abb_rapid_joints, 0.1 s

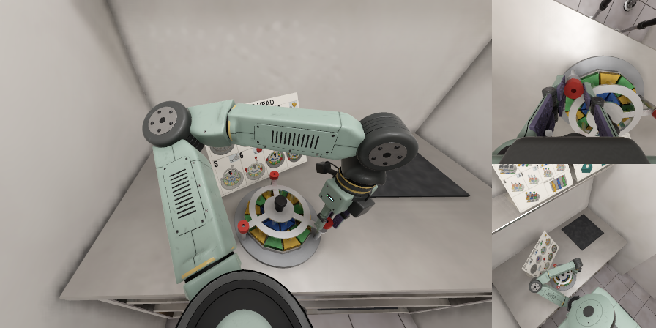R joints -29 109 66 134 60 93 -130, 442 -213 115, 0 0 -100, -35 94 0, 29. Torso joints 594. Base. Camera 239 -2 509, 73 -2 -68, -2 -100 0
MoveAbsJ [-29.0,109.3,65.8,133.8,59.6,93.0,-130.2], vmax, fine, tool0;
g_MoveTo 29.2;
Set_torso [593.9];
Set_base [0.0,0.0,0.0];

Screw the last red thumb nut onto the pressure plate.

MoveAbsJ [-29.0,109.1,66.3,133.9,59.9,92.8,-130.2], vmax, fine, tool0;
g_MoveTo 19.5;
Set_base [0.0,-0.2,0.0];
